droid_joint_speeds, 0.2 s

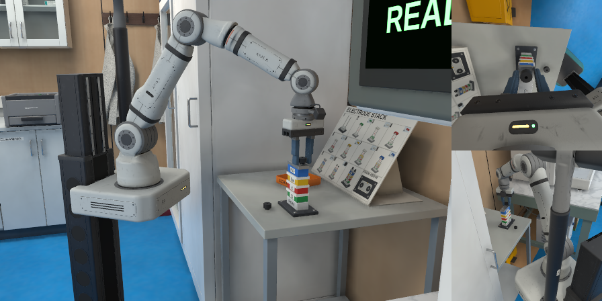R joints 0 27 94 0 59 -132, 612 0 160, -1 0 -100, -74 -67 1, 32. Torso joints 484. Base. Camera 776 -1106 430, -33 92 -21, 94 34 -2

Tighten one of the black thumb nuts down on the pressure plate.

[-0.01, -0.01, 0.01, -0.03, -0.01, -1.98, 0.71, 0.000, 0.000, 0.000, 0.00]
